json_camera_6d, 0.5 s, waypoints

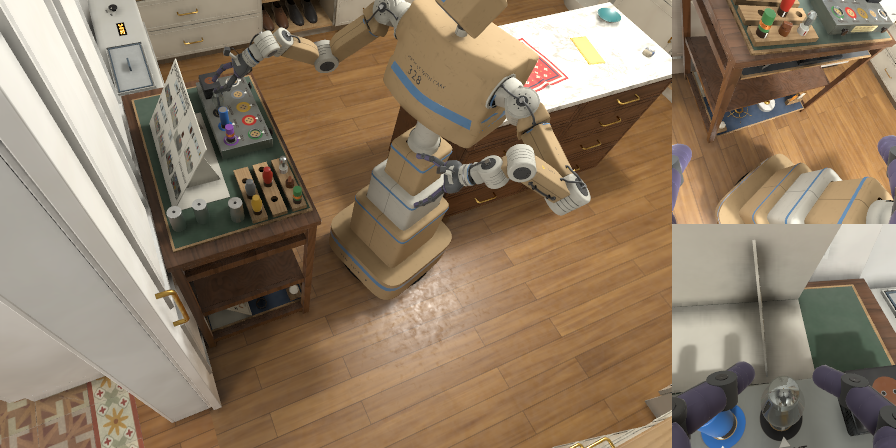R -420 -490 1611, -81 45 37, -24 -84 49, 40, tips 0 -29 146, 0 28 146. L 249 -131 1373, -70 2 71, 7 -99 10, 126, tips 0 75 146, 0 -74 147. Base. Camera 2224, 8 -52 -85
{"right": {"position": [-0.420, -0.490, 1.611], "rotation": [-0.529, -0.313, -0.789, -0.238, -0.837, 0.492], "gripper": 0.040, "thumb": [0.000, -0.029, 0.146], "index": [0.000, 0.028, 0.146]}, "left": {"position": [0.249, -0.131, 1.373], "rotation": [-0.709, -0.118, -0.695, 0.068, -0.993, 0.099], "gripper": 0.126, "thumb": [0.000, 0.075, 0.146], "index": [0.000, -0.074, 0.147]}, "base": [0.000, 0.000, 0.000]}

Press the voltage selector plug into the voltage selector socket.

{"right": {"position": [-0.419, -0.493, 1.606], "rotation": [-0.530, -0.312, -0.789, -0.237, -0.839, 0.491], "gripper": 0.040, "thumb": [0.000, -0.029, 0.146], "index": [0.000, 0.028, 0.146]}, "left": {"position": [0.249, -0.131, 1.373], "rotation": [-0.708, -0.118, -0.696, 0.069, -0.993, 0.098], "gripper": 0.126, "thumb": [0.000, 0.075, 0.146], "index": [0.000, -0.074, 0.147]}, "base": [0.000, 0.000, 0.000]}
